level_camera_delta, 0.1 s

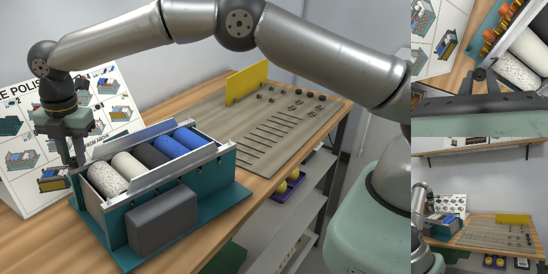R -293 436 628, 0 100 0, 99 0 -15, 25. Base. Camera 1408, 0 52 86, 100 0 0

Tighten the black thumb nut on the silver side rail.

R499500500500555500475
